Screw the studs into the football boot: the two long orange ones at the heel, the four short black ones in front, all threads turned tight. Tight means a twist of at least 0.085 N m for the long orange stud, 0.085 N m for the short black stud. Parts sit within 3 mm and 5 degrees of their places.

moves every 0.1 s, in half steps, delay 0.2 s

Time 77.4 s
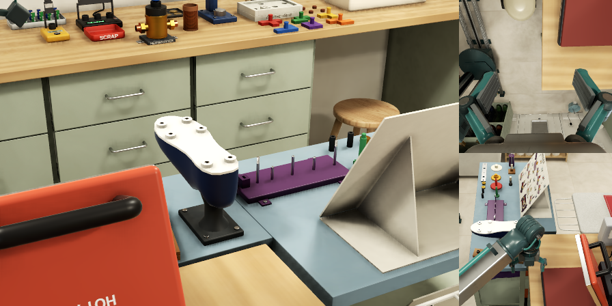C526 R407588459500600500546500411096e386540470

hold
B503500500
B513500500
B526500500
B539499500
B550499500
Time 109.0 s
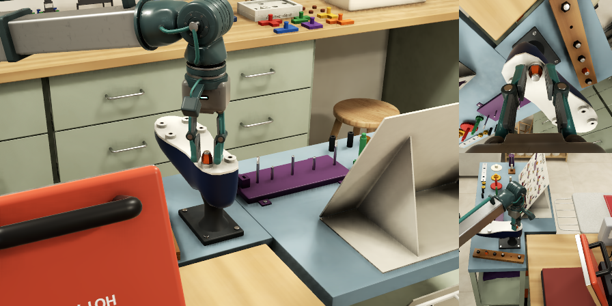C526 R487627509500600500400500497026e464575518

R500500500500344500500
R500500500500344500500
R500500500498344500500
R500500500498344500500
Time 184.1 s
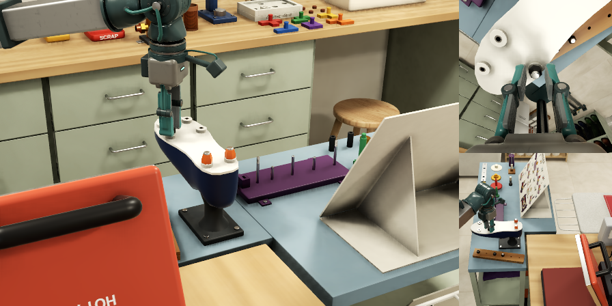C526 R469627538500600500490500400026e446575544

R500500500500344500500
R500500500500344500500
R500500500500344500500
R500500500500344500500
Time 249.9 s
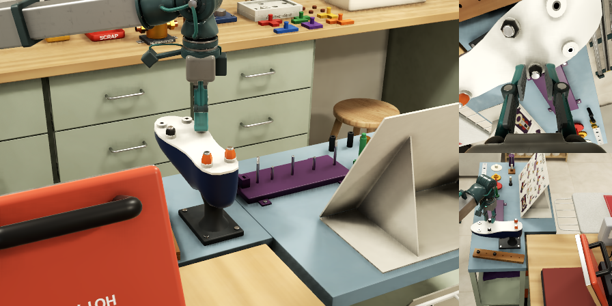C526 R483627544500600500489500599026e459575550

R500500500500352500500
R500500500500346500500
R500500500500346500500
R500500500500344500500
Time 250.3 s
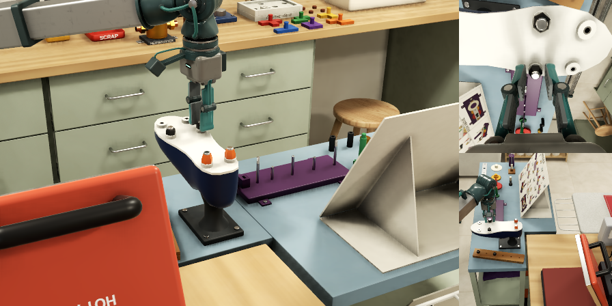C526 R483627544500600500428500569026e459575550

R500500500500344500500
R500500500500344500500
R500500500500344500500
R500500500500344500500
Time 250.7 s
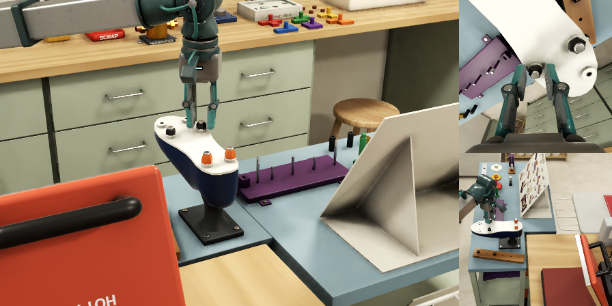C526 R483627544500600500400500493026e459575550

R500500500500344500500
R500500500500344500500
R500500500500346500500
R500500500500346500500
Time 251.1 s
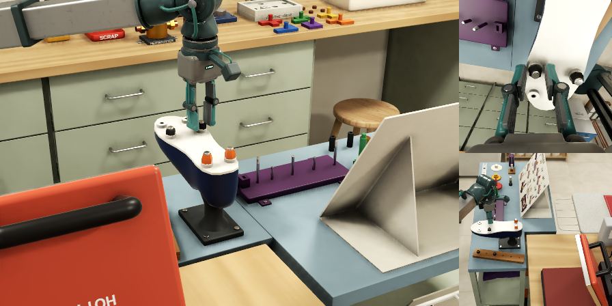C526 R483627544500600500438500422026e459575550

R500500500500344500500
R500500500500344500500
R500500500498344500500
R500500500498344500500
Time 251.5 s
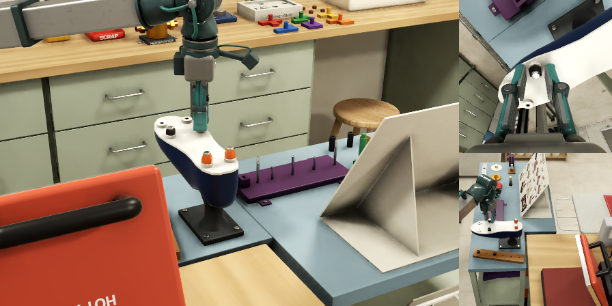C526 R483627544500600500516500401026e459575550

R500500500498344500500
R500500500500344500500
R500500500500344500500
R500500500500344502500
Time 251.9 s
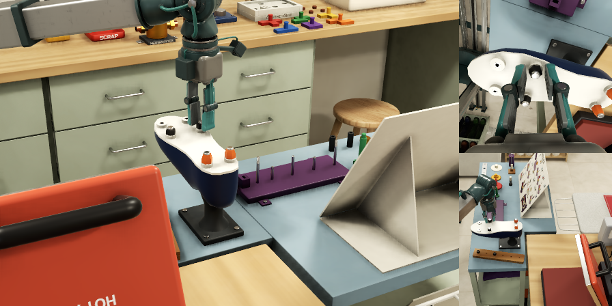C526 R483627544500600500584500445026e459575550

R500500500500344500500
R500500500500370500500
R500500500500414500500
hold
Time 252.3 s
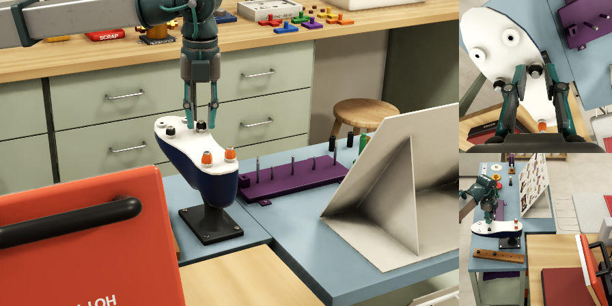C526 R483627544500600500597500525026e459575550

hold
hold
hold
hold
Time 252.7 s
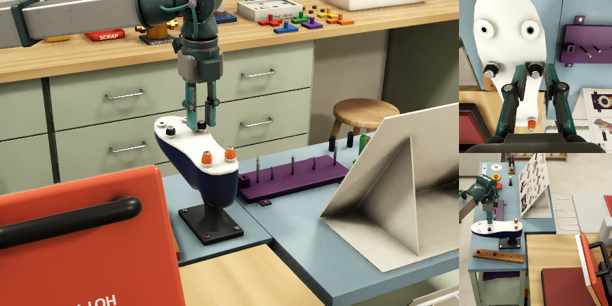C526 R483627544500600500586500550026e459575550

R500500500500500500474
hold
hold
hold
hold
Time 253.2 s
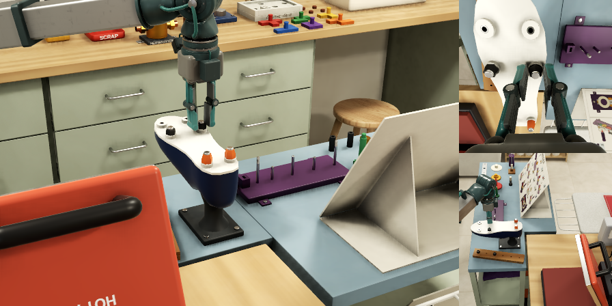C526 R483627544500600500586500550016e459575550

hold
R500500500500514500500
R500500500500540500500
R500500500500574500500
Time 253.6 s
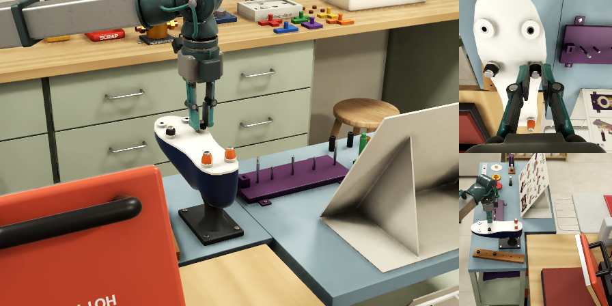C526 R483627544500600500587500550015e459575550

R500500500500606500500
R500500500500626500500
R500500500500638500500
R500500500500642500500
